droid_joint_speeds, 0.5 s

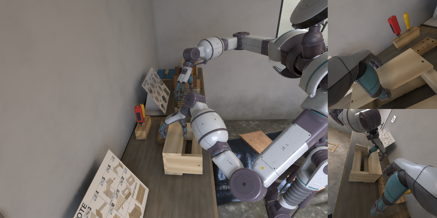R joints 92 73 -81 115 98 -55 -19, 589 -278 1110, -1 0 -100, 54 84 0, 119, tips 22 -13 152, 30 128 154, 6 131 155. L joints 56 24 -53 113 20 -96 55, 648 -11 989, -1 1 -100, -100 5 1, 88, tips 21 -4 154, 29 -113 155, 6 -114 154. Torso joints 544. Base. Camera 536 945 1704, 14 -86 -49, -99 -11 -9

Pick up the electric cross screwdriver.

[0.00, 0.00, 0.00, 0.00, 0.00, 0.00, 0.00, 0.00, 0.000, 0.000, 0.000, 0.000, 0.000, 0.000, 0.000, 0.000, 0.000, -0.01, 0.00, 0.00, -0.02, 0.00, 0.02, -0.01, 0.38, 0.002, -0.002, -0.002, 0.000, 0.000, 0.000, 0.000, 0.000, 0.000, -0.001, 0.000, 0.000, 0.000]
